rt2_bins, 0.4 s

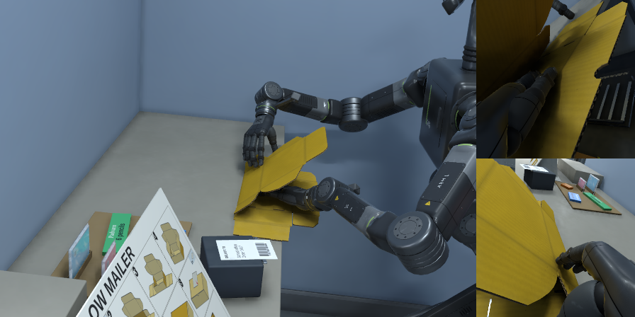R 493 -153 865, -29 33 -90, 48 86 16, 96, tips 15 -12 123, 20 103 125, 4 106 126, -12 107 121, -28 105 102. L 426 35 774, 23 -26 -94, -61 72 -35, 30, tips 56 -104 75, 27 -143 97, 4 -154 101, -18 -145 98, -40 -123 85. Base. Camera 514 1469 1502, 4 -93 -37, -99 -7 8

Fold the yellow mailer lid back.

0 154 114 134 132 149 97 1 128 128 128 128 128 128 128 128 128 128 128 128 128 128 128 128 128 128 128 128 128 215 128 128 128 128 128 128 128 129 128 128 127 126 128 128 128 128 128 128
